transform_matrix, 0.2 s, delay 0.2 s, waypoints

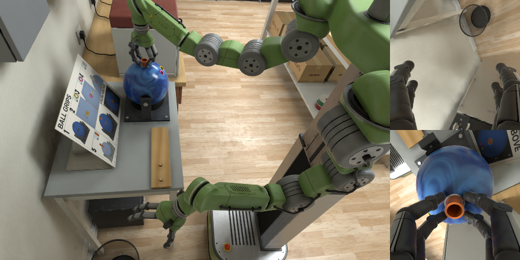R 627 -416 244, 0 0 -100, 93 -38 0, 28, tips 18 -23 147, 18 21 147, -18 21 147, -18 -21 146. L 539 258 90, 57 8 -82, -77 41 -49, 126, tips 18 74 147, 18 -74 147, -18 -74 147, -18 74 147. Camera 475 542 933, -8 -64 -77, -100 2 9
right matrix: 0.376 0.926 -0.003 0.627 0.926 -0.376 0.000 -0.416 -0.002 -0.003 -1.000 0.244; gripper: 0.028; thumb: 0.018 -0.023 0.147; index: 0.018 0.021 0.147; middle: -0.018 0.021 0.147; ring: -0.018 -0.021 0.146
left matrix: -0.296 -0.769 0.567 0.539 -0.910 0.407 0.076 0.258 -0.289 -0.494 -0.820 0.090; gripper: 0.126; thumb: 0.018 0.074 0.147; index: 0.018 -0.074 0.147; middle: -0.018 -0.074 0.147; ring: -0.018 0.074 0.147

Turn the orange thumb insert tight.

right matrix: 0.378 0.926 -0.004 0.625 0.926 -0.378 -0.001 -0.416 -0.002 -0.003 -1.000 0.258; gripper: 0.047; thumb: 0.019 -0.033 0.147; index: 0.018 0.033 0.147; middle: -0.018 0.033 0.147; ring: -0.018 -0.033 0.146
left matrix: -0.297 -0.769 0.566 0.540 -0.910 0.408 0.077 0.258 -0.290 -0.492 -0.821 0.090
